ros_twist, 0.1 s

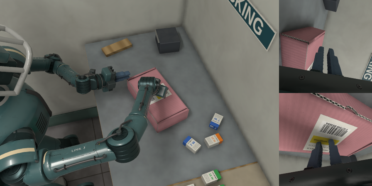R 614 17 838, 40 37 -84, -70 71 -2, 16. L 515 138 866, 97 10 -24, 24 2 97, 10. Base. Camera 256 -652 1821, 23 56 -80, 92 -39 -1

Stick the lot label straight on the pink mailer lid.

right_twist: {linear: {x: -0.148, y: -0.012, z: 0.010}, angular: {x: 0.00, y: 0.00, z: 0.00}}
right_gripper: {position: 0.016}
left_twist: {linear: {x: 0.000, y: 0.000, z: 0.000}, angular: {x: 0.00, y: 0.00, z: 0.00}}
left_gripper: {position: 0.010}
cmd_vel: {linear: {x: 0.000, y: 0.000}, angular: {z: 0.00}}
